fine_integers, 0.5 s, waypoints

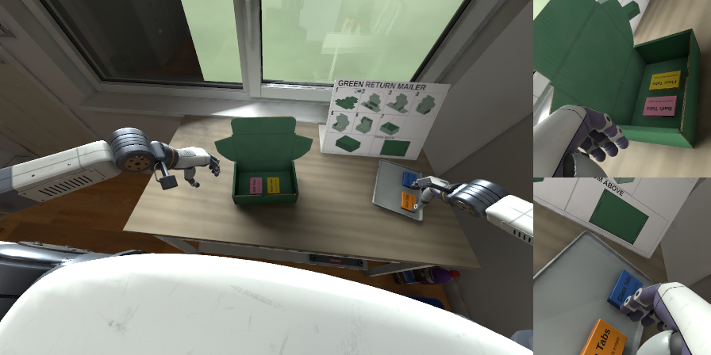R 502 -470 789, 0 1 -100, 96 -27 0, 87, tips 15 -4 124, 21 98 125, 4 98 125, -12 98 121, -27 95 107. L 392 255 894, 0 0 -100, -79 62 0, 52, tips 15 -13 124, 21 -80 125, 4 -80 126, -12 -81 121, -27 -83 109. Base. Head 10 57. Camera 119 12 1375, 54 9 -84, 17 -99 0
50193,-46959,78932,-24981,-18927,-57,8716,1473,-402,12442,2144,9837,12533,417,9792,12546,-1224,9828,12141,-2668,9496,10689,39225,25474,89432,13713,-28245,-13,5195,1520,-1306,12386,2115,-7997,12524,400,-8007,12566,-1234,-8091,12144,-2737,-8282,10935,0,0,0,1720,9947

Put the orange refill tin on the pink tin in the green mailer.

50253,-46927,75600,-24981,-18943,-55,8738,1462,-386,12444,2140,9833,12535,414,9773,12547,-1269,9879,12138,-2747,9825,10499,39230,25462,89399,13713,-28243,-15,5150,1534,-1281,12387,2111,-8004,12521,400,-8000,12571,-1238,-8119,12142,-2733,-8272,10935,3,-28,-8,1742,9929
